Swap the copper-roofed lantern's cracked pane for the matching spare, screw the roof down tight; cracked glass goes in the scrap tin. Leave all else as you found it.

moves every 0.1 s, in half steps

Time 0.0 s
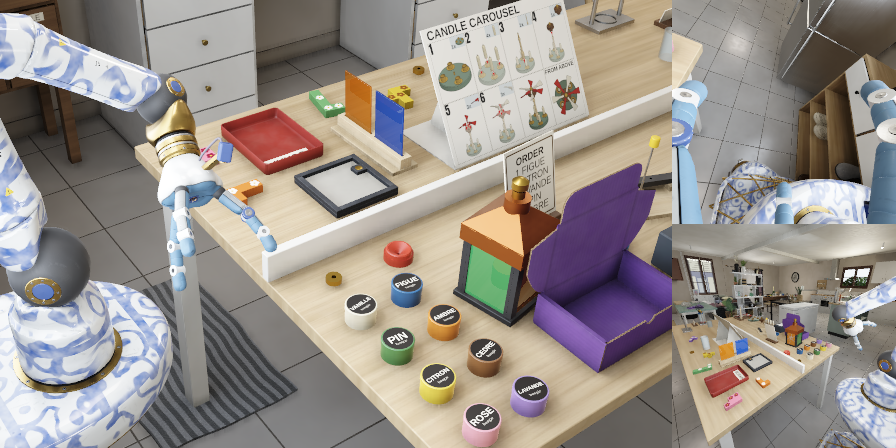C537 R460689487534554423408501460142t500418647i571541647m429541647e381616494

hold
R500496500
R500484500e500484500
R500466500e500466500
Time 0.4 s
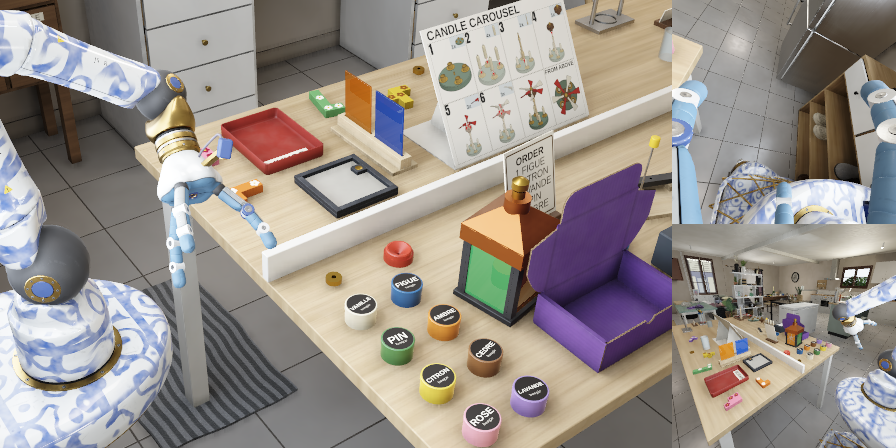C537 R460686487534554423408501460142t500418647i571541647m429541647e380616494

R500454500e498456500
R500446500e494458497
R500450500e496458500
R500456500e500458500
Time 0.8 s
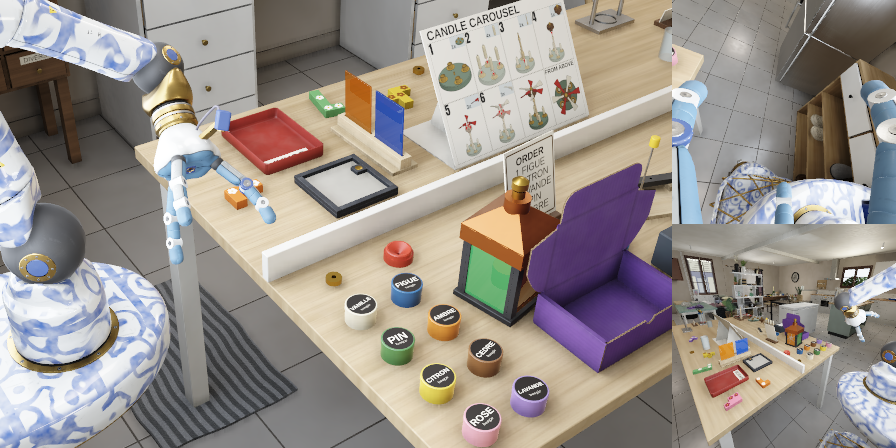C537 R460676487534554423408501460142t500418647i571541647m429541647e379606494

R500458500e502458500
R500460500e502458500
R500460500e502458500
R500462500e502458500
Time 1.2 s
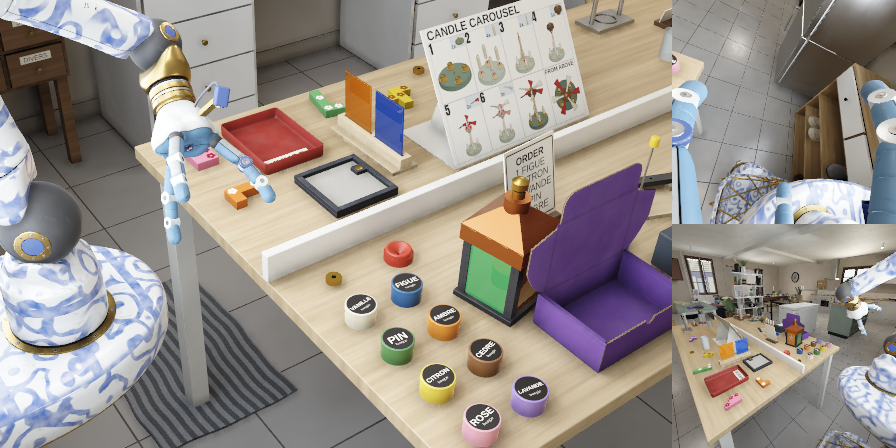C537 R460667487534554423408501460142t500418647i571541647m429541647e380598494

R500472498e508456503
R500488498
hold
hold
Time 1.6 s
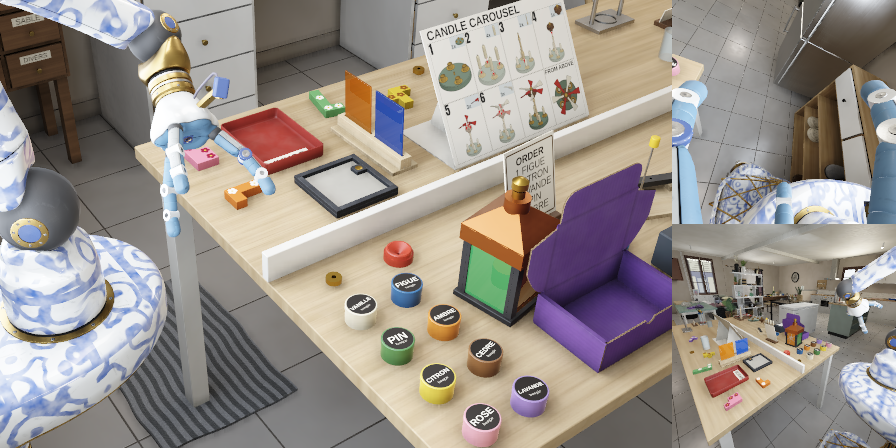C537 R460665487534554423408500460142t500418647i571541647m429541647e381592494

hold
hold
R508500501509508487500
R514502499517518472500
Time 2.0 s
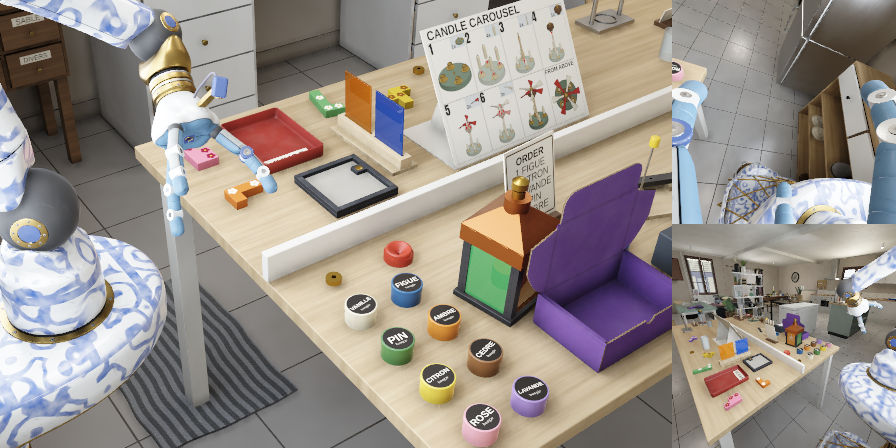C537 R461665487534555424407508464142t500418647i571541647m429541647e381592494

R520504498524528460500
R524504500529534455500
R526504499533536451500
R524504498533536451500
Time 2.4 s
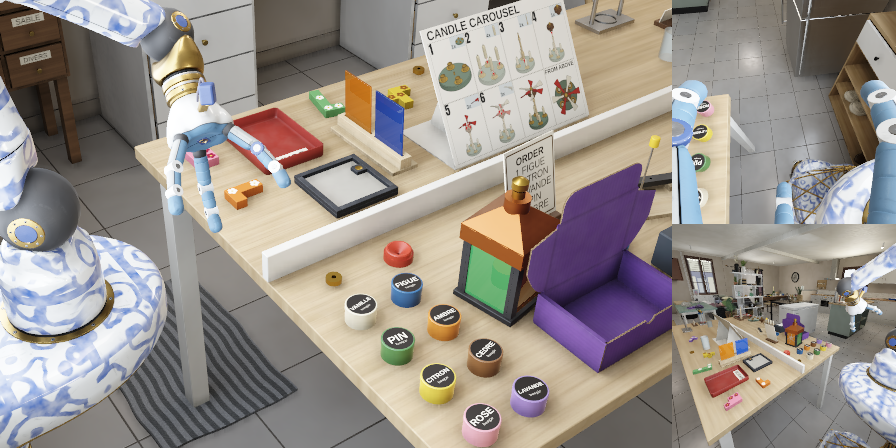C537 R466666486535559428411544493142t500418647i571541647m429541647e382592496

R524504498531536453500
R526506499533538453500e500500516
R526506499533538455500
R524504500533538455500
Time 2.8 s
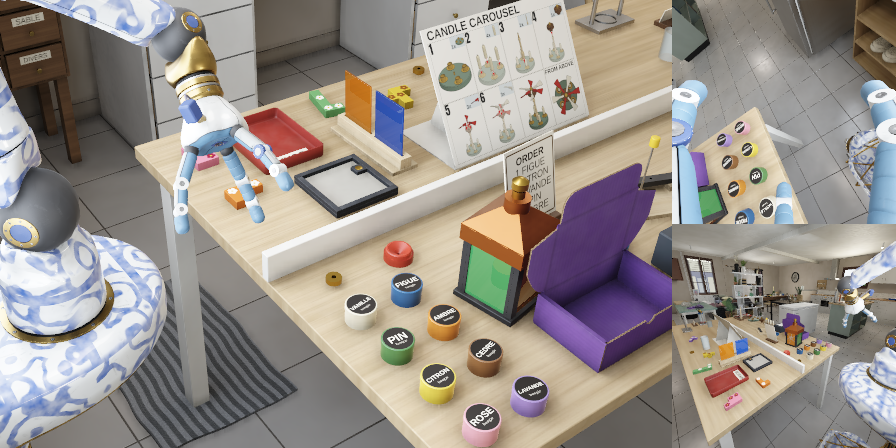C537 R472667486536564432434569529142t500418647i571541647m429541647e382592499

R524504498533538455500
R524504498533540457500
R526504499535542457500
R526506499535542457500
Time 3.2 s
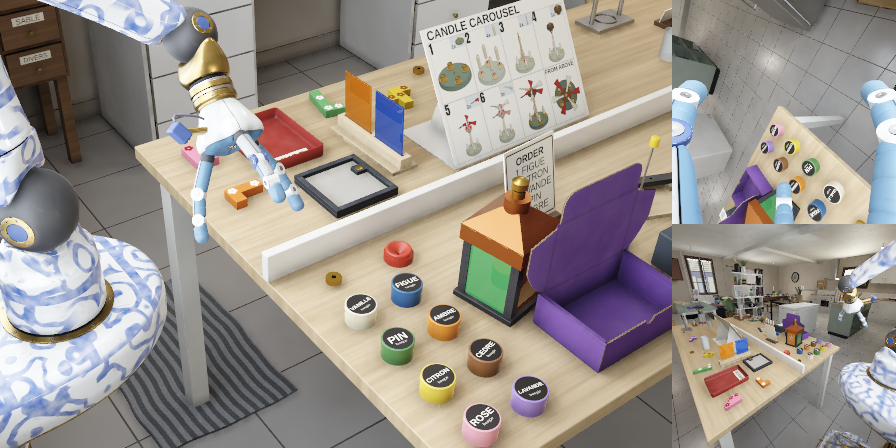C537 R477668486538568437471573562142t500418647i571541647m429541647e384592500

R524506498534542459500e507500515
R524504498534542459500e507500515
R524504498534542461500e509500511
R524506498534544461500e511500507
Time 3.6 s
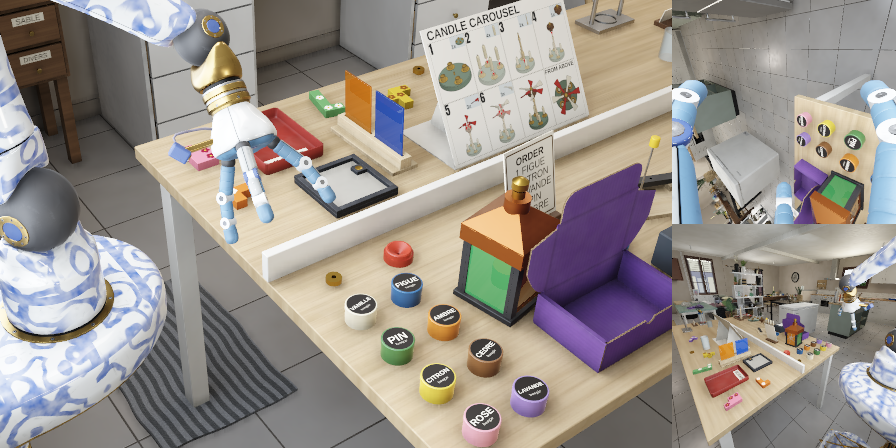C537 R483670486540572442514557581142t500418647i571541647m429541647e386591503

R526506499534546461500e513500507
R526504499536544463500
R524504498536544465500
R524504498536546465500
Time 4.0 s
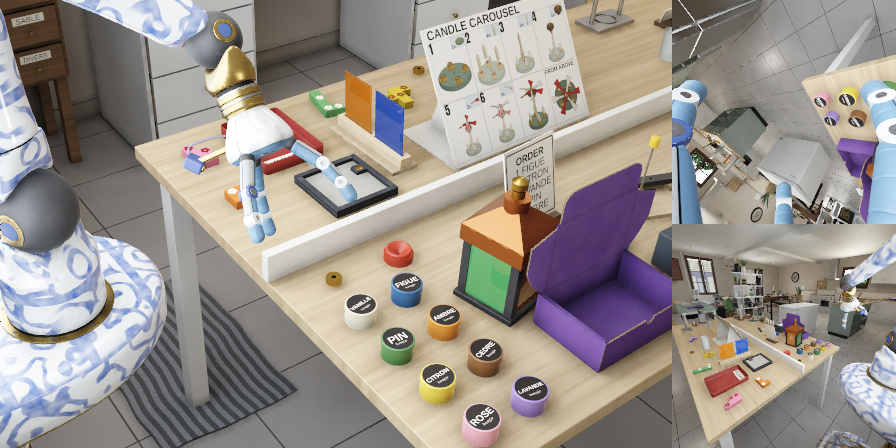C537 R488671486541575448554526580142t500418647i571541647m429541647e389591504

R526506499536546465500
R526506499535548467500
R524504498535548467500
R524504498537548468500
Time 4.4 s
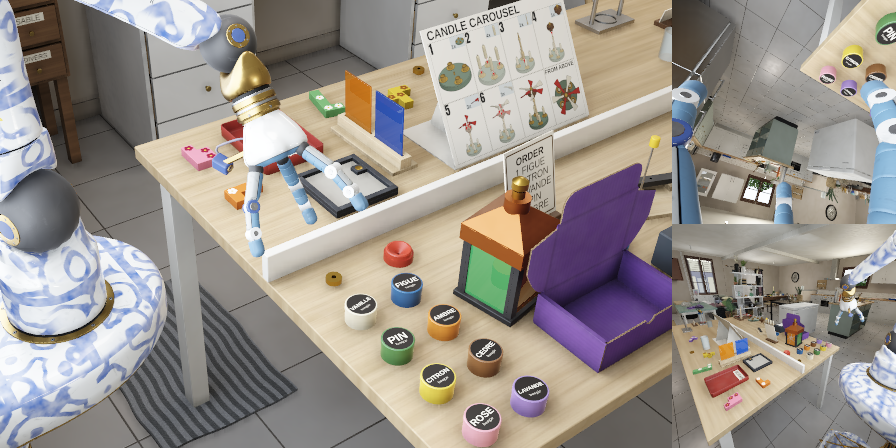C537 R494672486542578453581491558142t500418647i571541647m429541647e394591504

R524506498537548470500
R524506498537548472500
R526506499537548472500e518498502
R526504499537548472500e518498502
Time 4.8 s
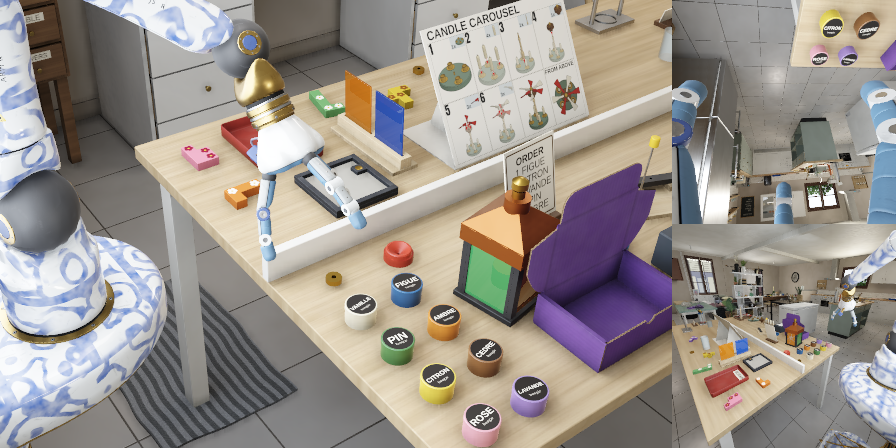C537 R499674486544580459590461519142t500418647i571541647m429541647e398590504

R524504498537550474500e521498496
R524506498539550474500
R524506498539550476500
R526506499538552478500
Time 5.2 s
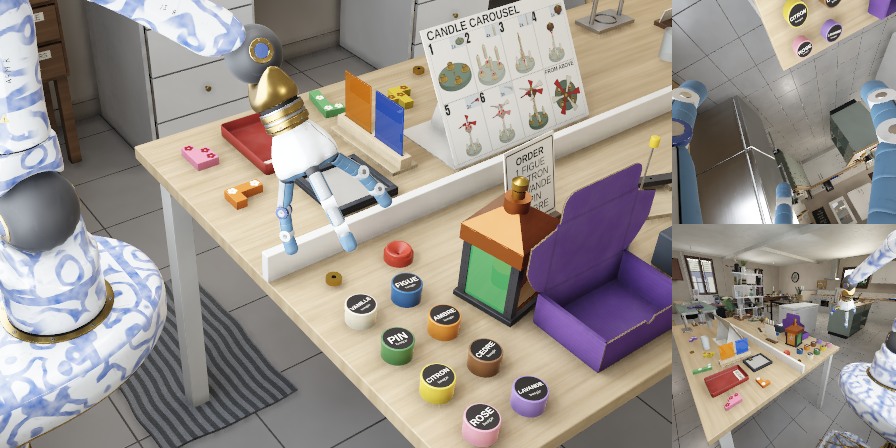C537 R504675486545583466580446473142t500418647i571541647m429541647e402590502

R526506499538552478500
R526506499538552478500
R524504498538552478500
R524504498538552480500
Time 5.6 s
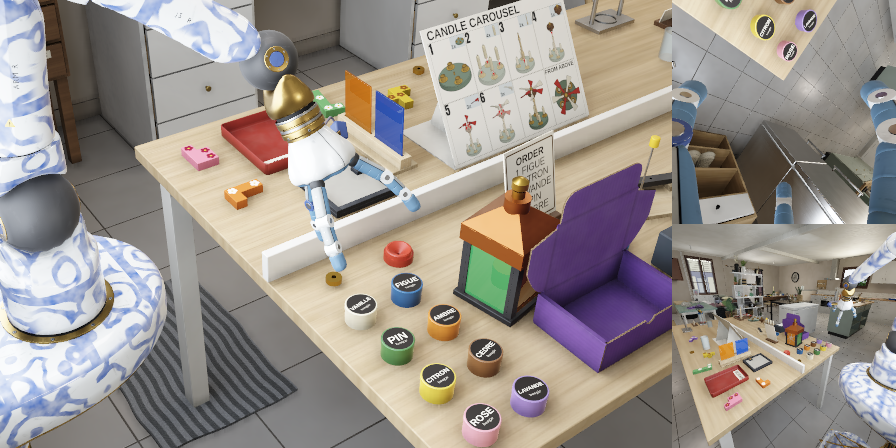C537 R510676486546584472552449431142t500418647i571541647m429541647e407589498

R526506499538552482500
R526506499540552482500
R526506499540552484500
R524506498540554484500
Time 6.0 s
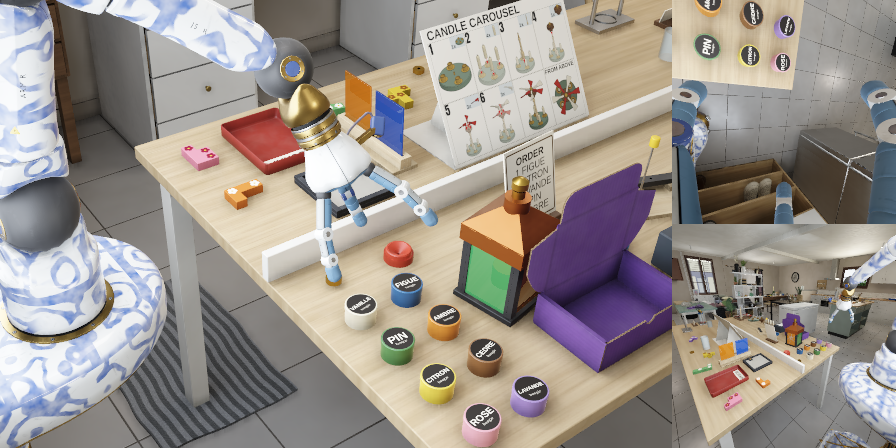C537 R515678485547586478514469406142t500418647i571541647m429541647e412589491

R524506498540554486500
R524506498540552486500
R524506498539552488500e523506468
R526506499539554488500
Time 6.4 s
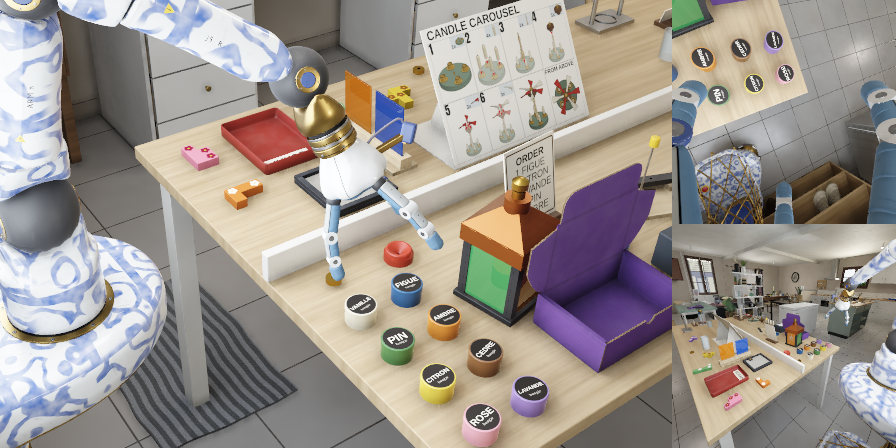C537 R521679485548587485473498404142t500418647i571541647m429541647e417590485

R526506497539554490500
R526506499541554490500
R524506498541554492500
R524504498541554492500
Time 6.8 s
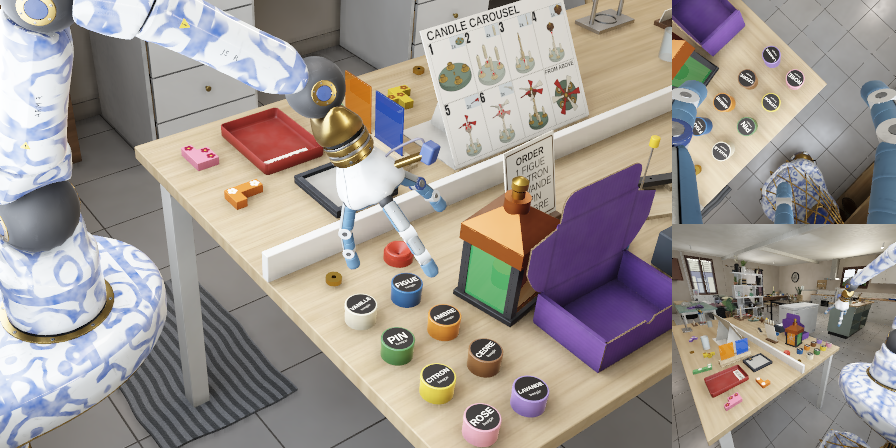C537 R526680485549587491439527425142t500418647i571541647m429541647e422592480

R524506498541554494500
R524506498539552494500
R520506498533542495500e516504502
R514504499524532498500e511502513
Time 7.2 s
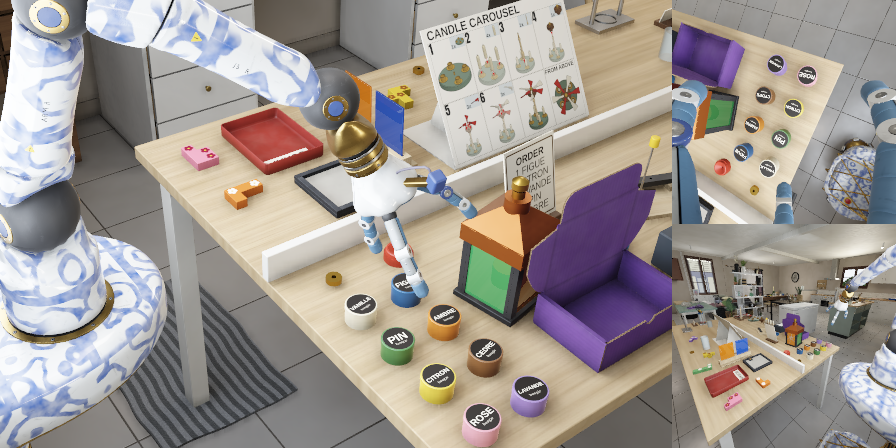C537 R531682485550587497420545460142t500418647i571541647m429541647e426593479

R508500501512518499500
hold
hold
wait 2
B503502500
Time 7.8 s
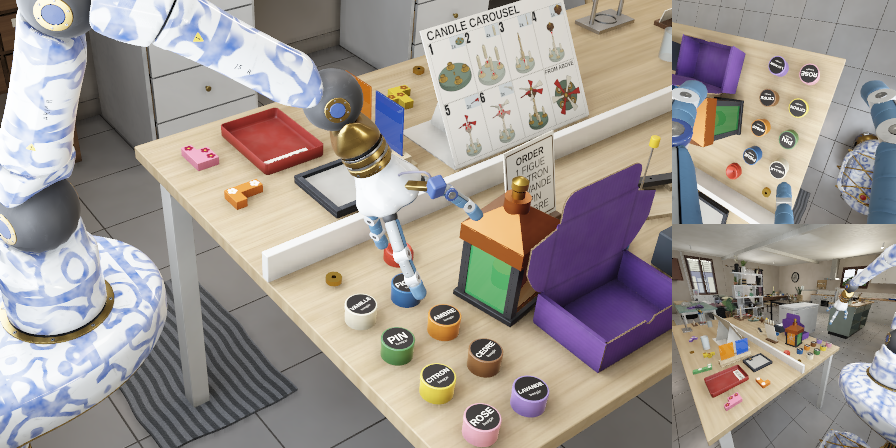C537 R532682485550587498418546466142t500418647i571541647m429541647e427593480

B509504500
B517508500
B523511500
B529514499
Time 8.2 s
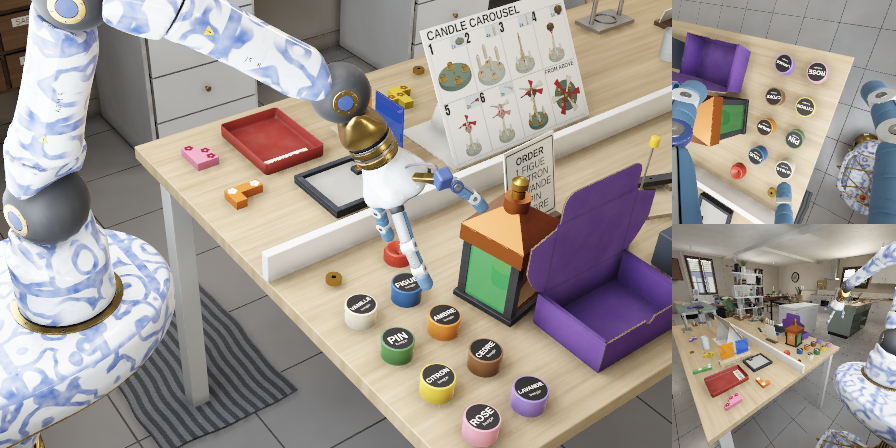C537 R535682491550587498418546466142t500418647i571541647m429541647e430593486

B534516499
B538518499
B541520500
B545521500
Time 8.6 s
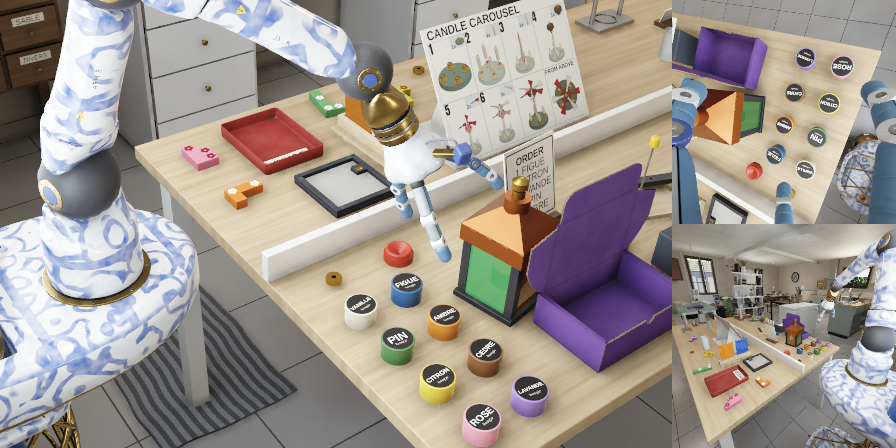C537 R543682506550587498418546466142t500418647i571541647m429541647e438593501

B547522499
B547522499
B546522499
B545522500
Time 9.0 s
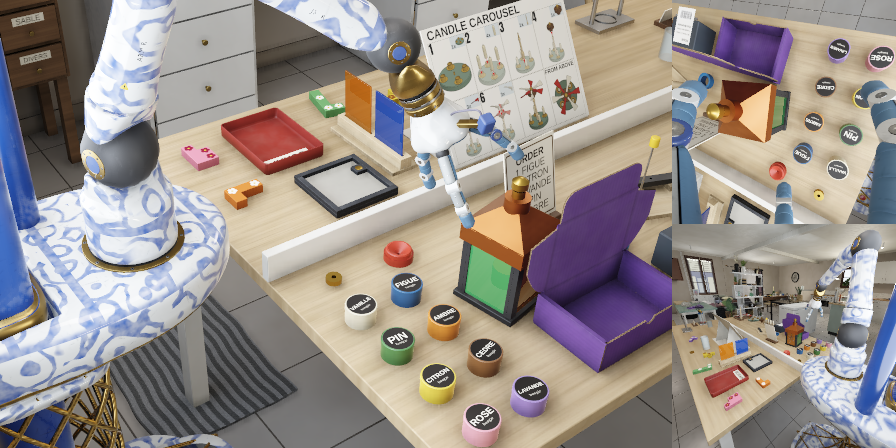C537 R553682525550587497418546466142t500418647i571541647m429541647e449593521

B543521500
B540519500
B535516499
B530514499
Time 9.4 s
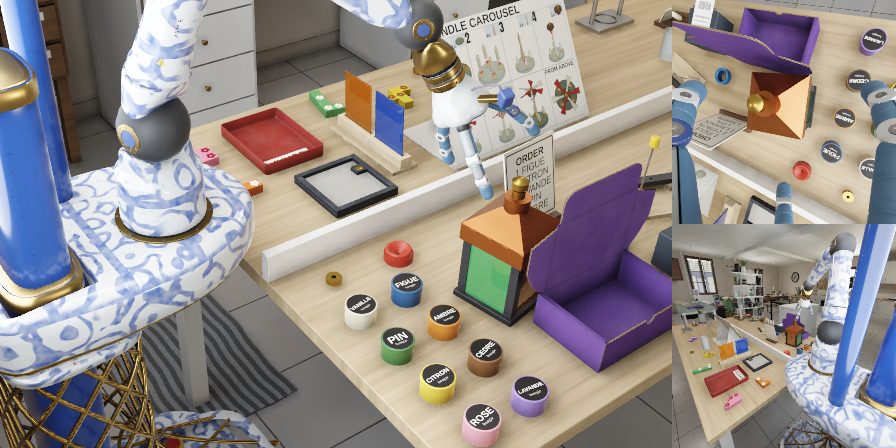C537 R562682543550587497418546466142t500418647i571541647m429541647e458593538

B524512499
B519509500
B512506500
hold
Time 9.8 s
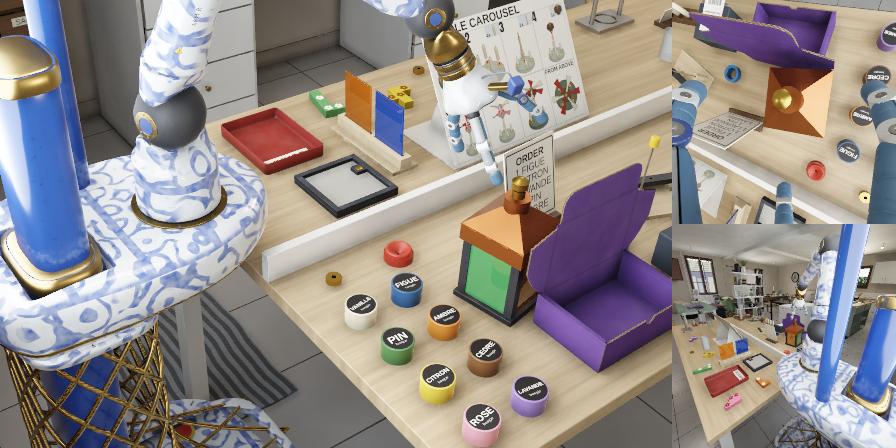C537 R567682551550587497418546466142t500418647i571541647m429541647e462593546

hold
hold
hold
hold
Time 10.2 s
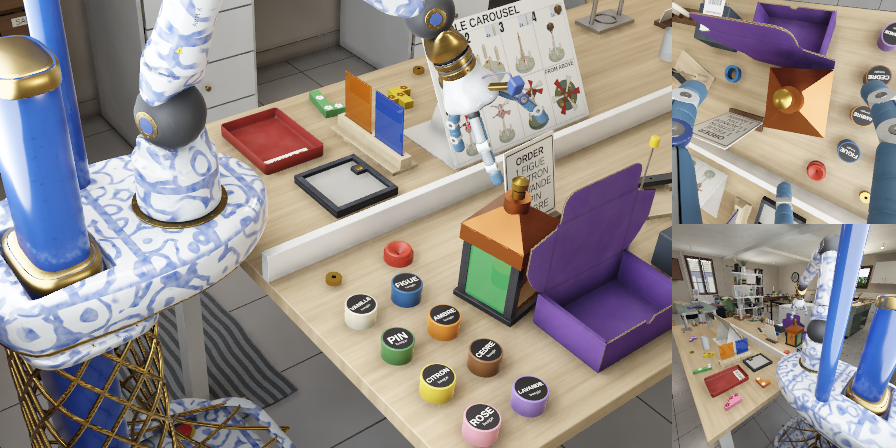C537 R567682550550587497418546466142t500418647i571541647m429541647e462593546

hold
hold
hold
R508502499503506506500t500505500i496498500m504498500
R516502500507512515500t500510500i491495500m509495500
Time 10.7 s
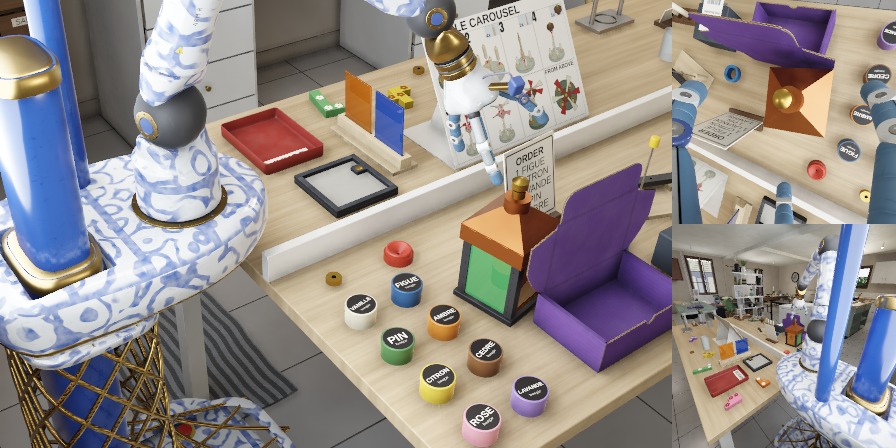C537 R567682550548588497417545468142t500419647i570540647m430540647e463594546

R526504500510518521500t500511500i490494500m510494500
R530506499512522525500t500510500i491495500m509495500
R532508499509524527500t500507500i491495500m509495500
R532506499507526527500t500505500i491495500m509495500
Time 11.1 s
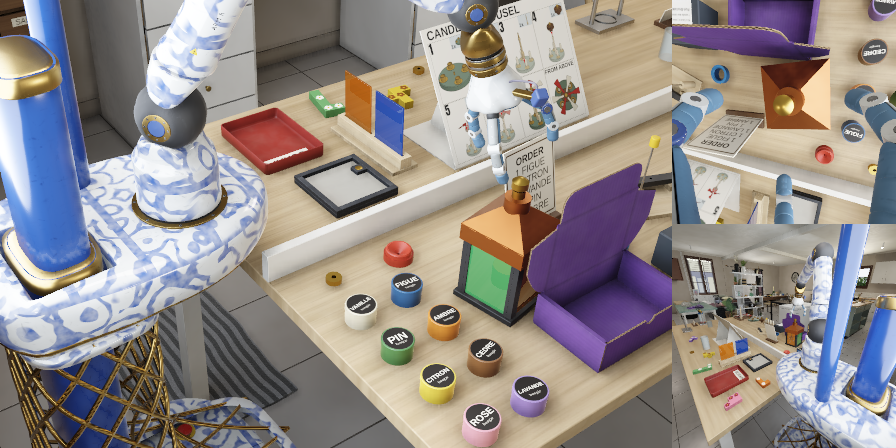C537 R572683550531595499406531485117t500433647i557533647m443533647e476598550

R530506499506526527500t500505500i491495500m509495500e573540557
R528510499506526527500t500506500i491495500m509495500e575548557
R522514498506524527500t500507500i491494500m509494500e573556557
R516516498504524524500t500508500i491494500m510494500e567562555
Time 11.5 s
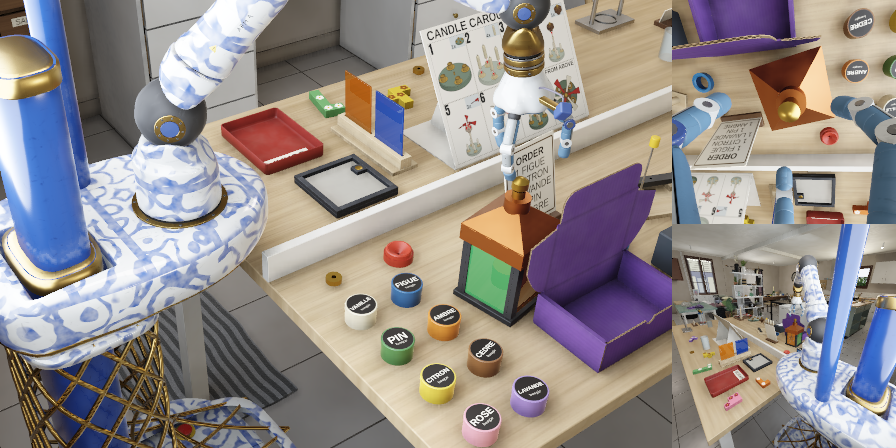C537 R577685550512599500401511504095t500440647i546527647m454527647e491608562

R510516499500520520500t500508500i490494500m510494500e554556547
R504514498501516514500t500508500i490494500m510494500e539544534
R500508496499508508500t500508500i489494500m510494500e522526518
R500502496t500508500i495497500m505497500
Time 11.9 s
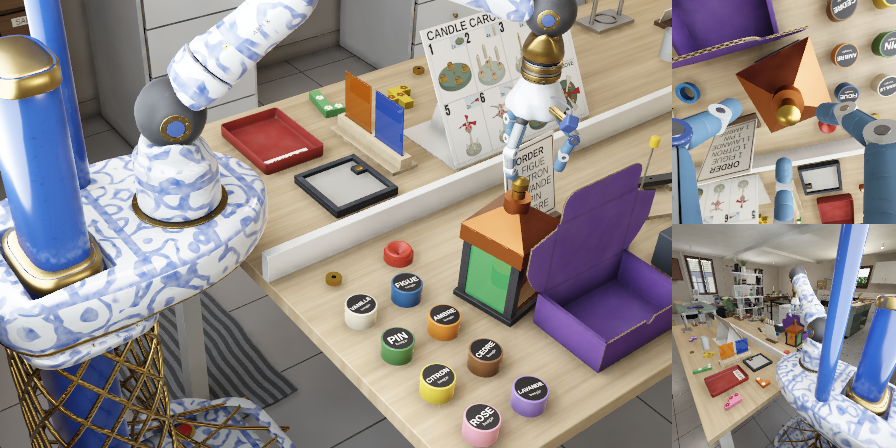C537 R579688551500600500401500515070t500450647i535520647m465520647e500618570

R500498498500500500500t500511499i496498499m504498499
Rt500512499
Rt500510498i485492495m515492495
Rt500501500i499500500m501500500
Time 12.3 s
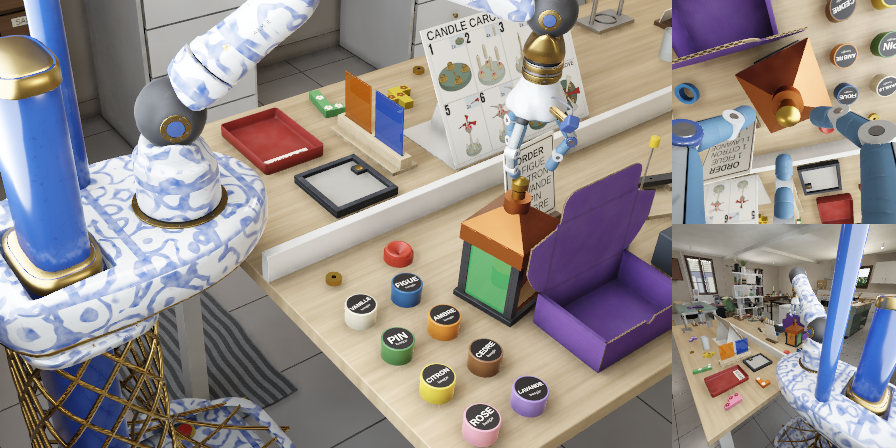C537 R579688550500600500401500515052t500464646i528516646m472516646e500618570

R498504500t500503501i500500501m500500501
R496520498t500503501i499500502m501499502
R494538497i497498501m503498501
R494544499t500505500i496498500m504498500
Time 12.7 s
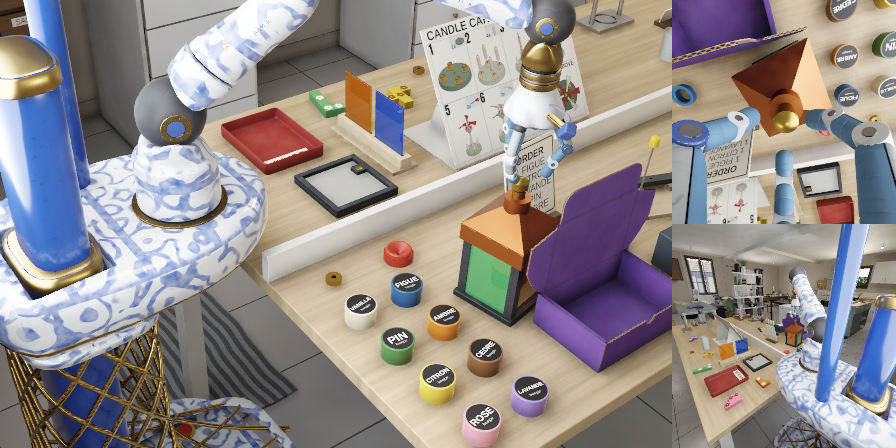C537 R578692550500600500401500515045t500467647i525515647m475515647e500618570

R496538500t500505500i496497500m504498500
R498522500t500505500i496497500m504497500
Rt500505500i496497500m504497500
R500500500t500505500i496498500m504497500
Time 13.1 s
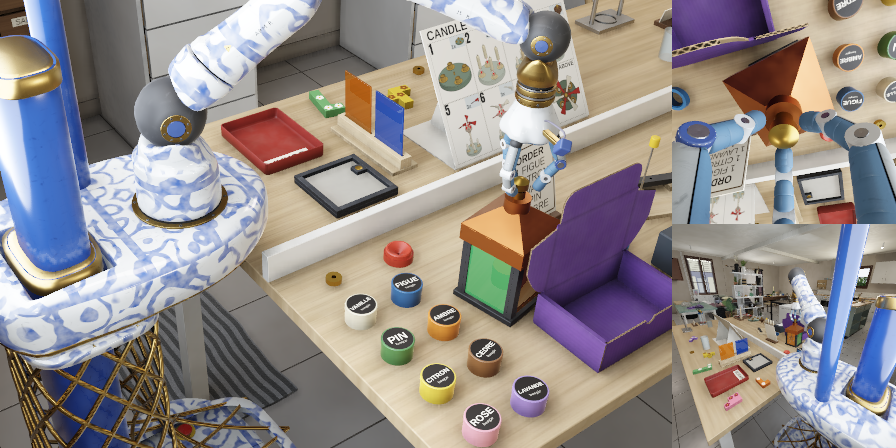C537 R578698550500600500401500515034t500473647i521512647m479512647e501619571

Rt500505500i496498500m504498500
Rt500505500i496498500m504498500
Rt500505500i496498500m505498500
Rt500505500i499500500m501500500
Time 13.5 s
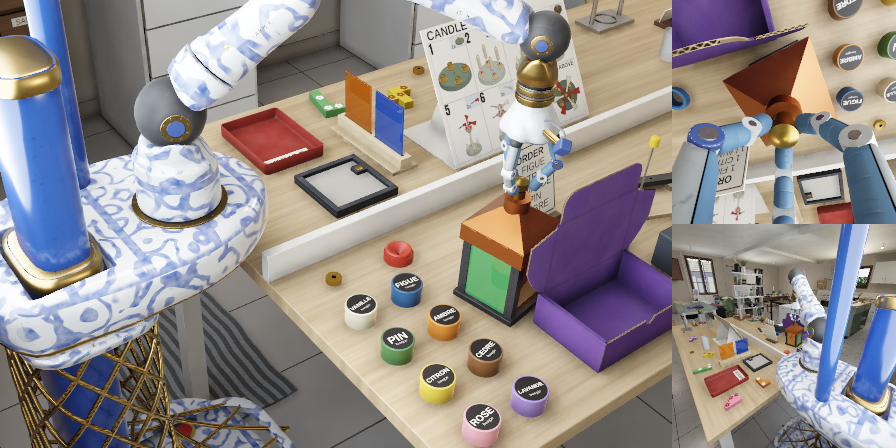C537 R578698550500600500401500515025t500479647i518510647m482510647e501619571

Rt500508496i489494494m511494494
Rt500517491i477487485m523487485
Rt500525484i468481475m533481475
Rt500524486i469482477
Rm531482477
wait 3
R500498500500496500500
